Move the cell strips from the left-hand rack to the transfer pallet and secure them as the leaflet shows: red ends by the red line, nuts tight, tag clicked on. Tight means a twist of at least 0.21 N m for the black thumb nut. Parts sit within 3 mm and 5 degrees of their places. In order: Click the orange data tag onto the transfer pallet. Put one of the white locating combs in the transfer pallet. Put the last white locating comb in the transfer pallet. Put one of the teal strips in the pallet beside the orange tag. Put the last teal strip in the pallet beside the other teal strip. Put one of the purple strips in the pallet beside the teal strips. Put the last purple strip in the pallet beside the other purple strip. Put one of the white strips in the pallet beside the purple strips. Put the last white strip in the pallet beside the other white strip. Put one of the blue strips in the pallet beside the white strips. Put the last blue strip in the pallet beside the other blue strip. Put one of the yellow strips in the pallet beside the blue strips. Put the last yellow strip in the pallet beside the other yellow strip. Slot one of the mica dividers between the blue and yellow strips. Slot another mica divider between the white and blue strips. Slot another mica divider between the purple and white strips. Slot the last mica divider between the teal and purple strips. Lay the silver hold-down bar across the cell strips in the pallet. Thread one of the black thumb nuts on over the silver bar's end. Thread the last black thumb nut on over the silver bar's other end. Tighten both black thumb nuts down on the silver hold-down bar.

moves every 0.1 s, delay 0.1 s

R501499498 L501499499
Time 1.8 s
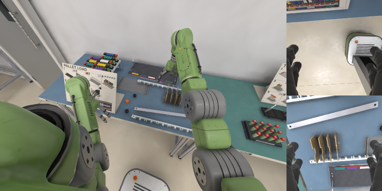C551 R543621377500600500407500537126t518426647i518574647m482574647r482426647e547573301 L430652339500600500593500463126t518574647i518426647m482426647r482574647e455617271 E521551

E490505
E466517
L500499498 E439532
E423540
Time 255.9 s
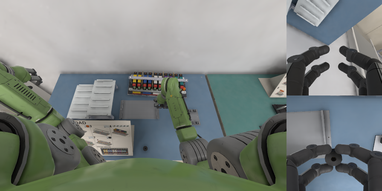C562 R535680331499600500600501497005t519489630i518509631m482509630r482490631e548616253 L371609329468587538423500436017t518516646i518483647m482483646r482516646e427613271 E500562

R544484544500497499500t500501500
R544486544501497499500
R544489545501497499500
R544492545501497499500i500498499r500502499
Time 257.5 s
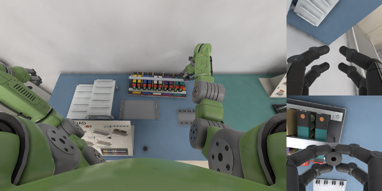C562 R584674381500600500599500510005t518488631i518509631m482509631r482490631e565600307 L371608329468587538423500436017t518516646i518483647m482483646r482516646e427613270 E500562

R500504499
R500505498r500502499
R500505498
R500505498
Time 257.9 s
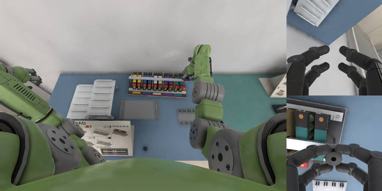C562 R584676381500600500599500510005t518488631i518509631m482509631r482490631e565601307 L371609329468587538423500436017t518516646i518483647m482483646r482516646e426613270 E500562

R500505499i500498499
R500505499t500501499
R500504499
Rm500498499
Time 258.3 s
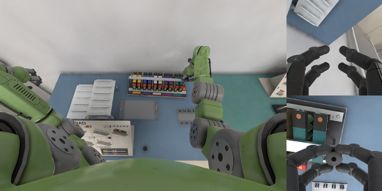C562 R584678381500600500599500510005t518488631i518509631m482510631r482490631e565602307 L371608329468587538423500436017t518516646i518483647m482483646r482516646e426613270 E500562

R500503499500500501500t500502499i500497498m500497498r500504498
Ri500496498m500496498
Ri500495498r500505498
R500503499500507500500t500503498i500493497m500494497r500506497
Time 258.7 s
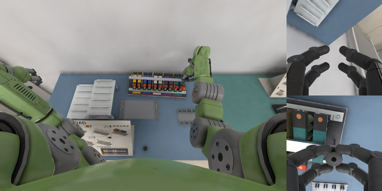C562 R584678381499600500599501510005t518488630i518510630m482510630r482490630e565602308 L371609329468587538423500436017t518516646i518483647m482483646r482516646e427613271 E500562

R500501499500527500500t500503499
R500500499500546500500
R500500499500554500500
R500500499500556500500
